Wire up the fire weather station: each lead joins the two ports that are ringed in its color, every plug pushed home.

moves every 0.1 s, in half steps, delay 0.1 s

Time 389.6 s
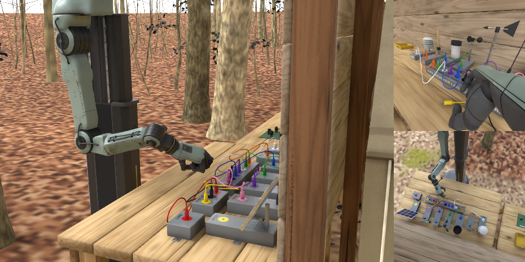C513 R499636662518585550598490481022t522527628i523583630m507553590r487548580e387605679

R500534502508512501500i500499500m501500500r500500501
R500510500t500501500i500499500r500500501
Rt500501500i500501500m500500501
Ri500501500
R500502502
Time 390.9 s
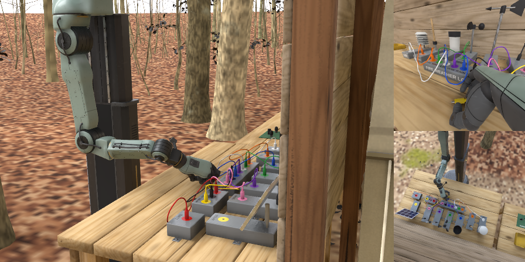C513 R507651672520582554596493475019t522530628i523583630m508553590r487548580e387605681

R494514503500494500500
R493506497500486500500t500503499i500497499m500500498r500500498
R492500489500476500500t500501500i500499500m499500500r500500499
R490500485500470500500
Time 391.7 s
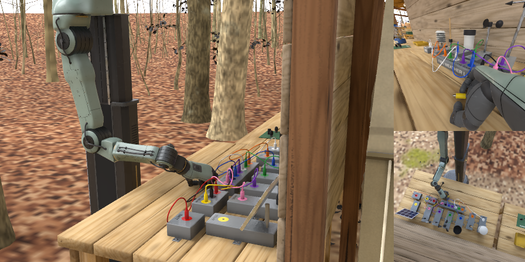C513 R503654670504582557600492504014t522533629i523580630m508553589r487548579e397604674

R497500496500490500500t500500499i500500501m499500501r499500500
R498500498t500502500i500498500m500500499r500500499
Rt500500501i500501501m500500501r500500501
hold
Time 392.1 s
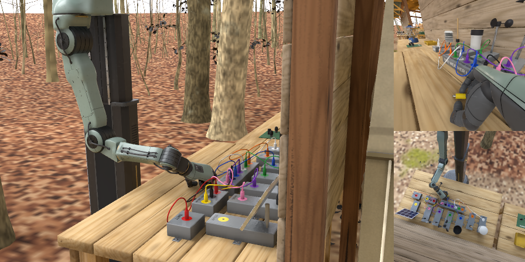C513 R502654669498582557599492514013t522534628i523579630m508553589r486548579e400602672

hold
R503500495
R509500491
hold
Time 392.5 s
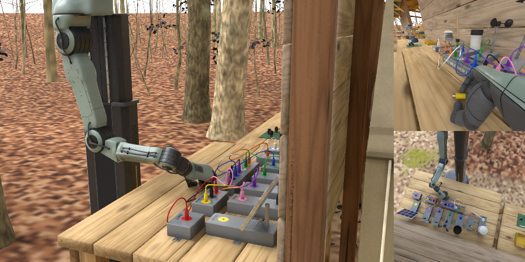C513 R502654669498582557599492514013t522534629i523579631m508553589r486548580e401602672

hold
R500500500
hold
hold
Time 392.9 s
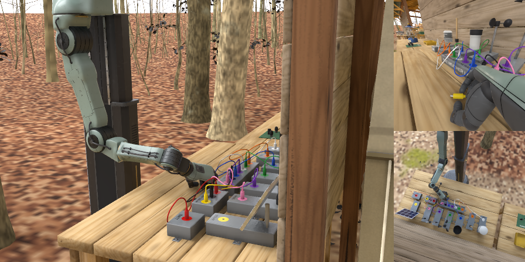C513 R503654668498582557599492514013t522534629i523579631m508553589r486548580e402602671

R502500502
R505500503t500501500i500499500
R505500503t500504500i500495500
Rt500505500
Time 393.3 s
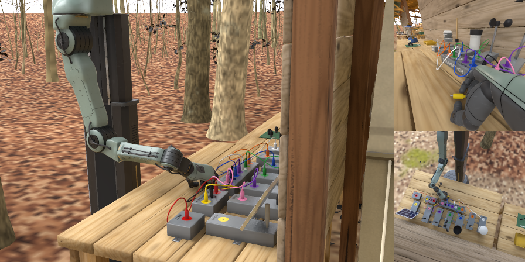C513 R504654668498582557599492514013t522534629i523579631m508553589r486548580e402602671

Ri501495500
Ri501495500
Ri501495500
Rt500501500i501495500
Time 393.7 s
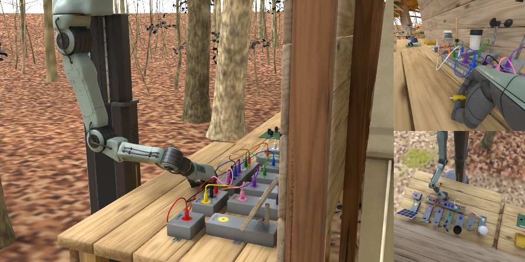C513 R504654668498582557599492514005t522539629i524573631m508553589r486548580e402602671

Rt500502500i500495500
Rt500504500i500494500
Rt500503498i500497498
Rt500507497i501493496m500500497r500500497
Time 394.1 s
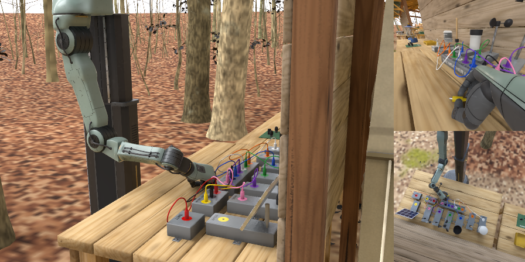C513 R504654668498582557599492514001t522540629i524568632m508553589r486548580e402602671

Rt501511495i502489494m500500496r500500496
Ri502489494m500500496
Rt501511495m500500496r500500497
Rt501509496i502491495m500500496r500500497
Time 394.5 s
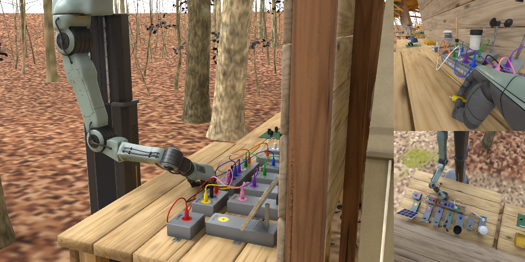C513 R504654668498582557599492514000t523541629i524567632m508553586r487548576e402602671

R500502500t500506498i501494497m500500496r500500497
Rm500500496r500501497
Rm500500496r500501497
Rt500506497m500500497r500501497
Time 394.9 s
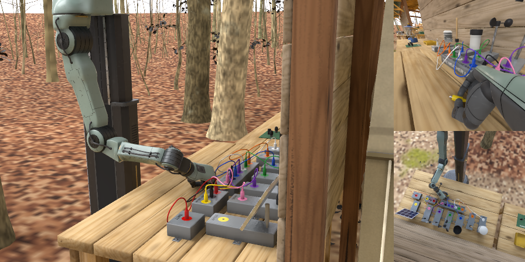C513 R504654668498582557599492514000t523541629i524567632m508553580r487549572e402602671

R500502500m500501497r500501497
hold
Ri501493496r500501498
Rt500507497r500502499
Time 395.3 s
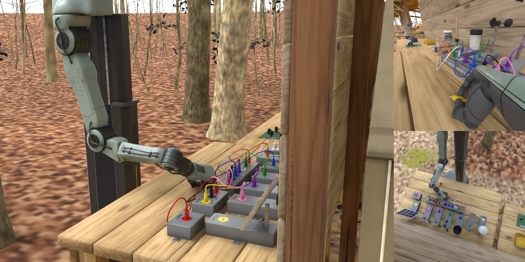C513 R504654668498582557599492514001t523541629i524567632m508554576r486550568e402602671

Rt501509496i502491495
hold
R500496500t501510495i502490494
R500488500
R500476500
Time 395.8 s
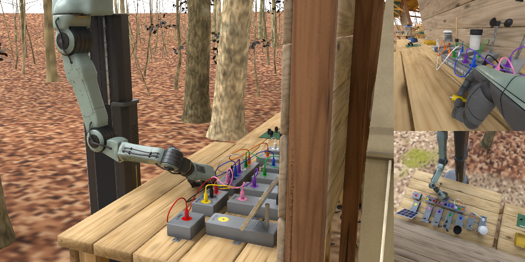C513 R504654668498582557599492514001t523541629i525567632m508554576r486552568e402602671

R500468500
R500474500
hold
hold
